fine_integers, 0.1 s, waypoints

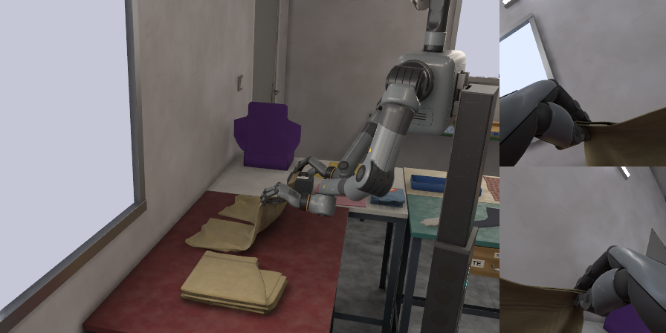R 564 -149 211, 85 7 -53, 53 -22 82, 0, tips 16 39 124, 24 52 125, 6 51 126, -13 47 121. L 529 196 210, 84 9 -53, -48 -32 -82, 0, tips 14 -40 124, 24 -52 125, 6 -53 125, -13 -47 120. Base. Camera -267 1720 911, 47 -82 -32, -86 -50 3
56429,-14945,21054,18087,14986,10695,0,1574,3908,12421,2387,5153,12477,560,5076,12623,-1258,4728,12107,52866,19619,20981,-19052,12982,-9661,0,1404,-3983,12398,2385,-5152,12521,560,-5252,12523,-1258,-4711,12046,0,0,0

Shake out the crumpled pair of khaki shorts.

51103,-15736,16054,18461,15704,9915,0,2145,7280,10780,2290,3450,11679,560,3807,11965,-1280,4761,12103,47540,18828,15981,-19475,13664,-8965,0,2115,-7352,10710,2189,-3091,11535,560,-4141,11900,-1309,-4701,12043,30,0,2
